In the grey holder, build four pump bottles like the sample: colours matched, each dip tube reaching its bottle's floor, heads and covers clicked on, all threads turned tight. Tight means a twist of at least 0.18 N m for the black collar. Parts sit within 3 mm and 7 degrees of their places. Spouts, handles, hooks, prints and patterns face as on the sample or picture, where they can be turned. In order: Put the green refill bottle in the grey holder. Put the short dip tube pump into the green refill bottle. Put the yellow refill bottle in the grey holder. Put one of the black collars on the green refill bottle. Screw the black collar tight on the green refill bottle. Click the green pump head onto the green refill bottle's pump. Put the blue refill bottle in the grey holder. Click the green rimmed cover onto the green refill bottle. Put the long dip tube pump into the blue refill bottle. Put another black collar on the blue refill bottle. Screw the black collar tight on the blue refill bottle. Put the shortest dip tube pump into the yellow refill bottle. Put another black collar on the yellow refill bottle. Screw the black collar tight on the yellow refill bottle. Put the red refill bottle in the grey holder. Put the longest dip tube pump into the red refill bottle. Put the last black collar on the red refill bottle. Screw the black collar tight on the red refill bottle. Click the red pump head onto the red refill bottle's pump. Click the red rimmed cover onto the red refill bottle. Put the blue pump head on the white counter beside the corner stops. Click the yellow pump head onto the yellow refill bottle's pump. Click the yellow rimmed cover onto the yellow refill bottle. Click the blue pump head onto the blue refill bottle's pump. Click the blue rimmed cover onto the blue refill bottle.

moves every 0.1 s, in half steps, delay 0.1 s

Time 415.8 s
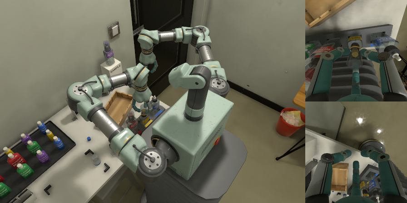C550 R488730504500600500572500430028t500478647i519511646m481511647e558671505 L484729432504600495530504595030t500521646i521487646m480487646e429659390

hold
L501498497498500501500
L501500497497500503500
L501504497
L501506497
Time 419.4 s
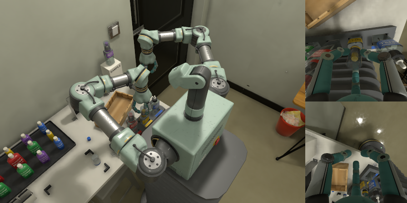C550 R488730504500600500572500430028t500478647i519511646m481511647e558671505 L484733432503600492530506595030t500520646i521487646m480486646e430660392

hold
L501498497i481506492m518508491
L501500497t499489495i477508489m523511488
L501508497t499481490i467514480m532517479
L501516497t500478488i464516476m535519475
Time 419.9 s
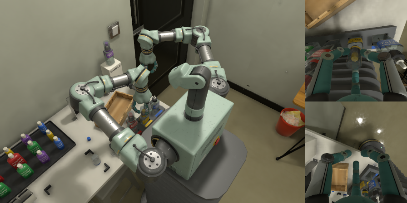C550 R488730504500600500572500430028t500478647i519511646m481511647e558671505 L484733432503600492530506595030t500520646i521487646m480486646e430660392

L500524496m535519474
L500528496
L500528496
L501528497m534518476
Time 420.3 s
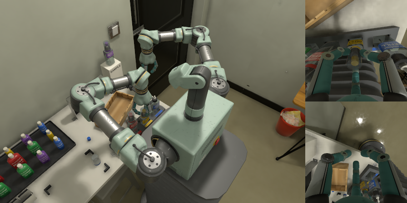C550 R488730504500600500572500430028t500478647i519511646m481511647e558671505 L484737432503600492530506595028t500519645i521488646m480487645e430663392

L501534497t500476486i468519478m532520478
L500536496498500501500
L500536496
hold
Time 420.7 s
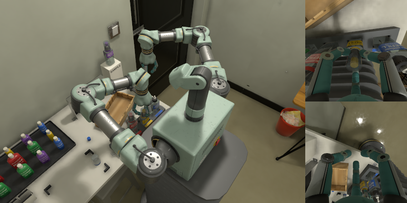C550 R488730503500600500572500430028t500478647i519511646m481511647e558671505 L484738432502600493529506595028t500517644i520488644m480486644e430664393

hold
hold
L500514494
L501498491
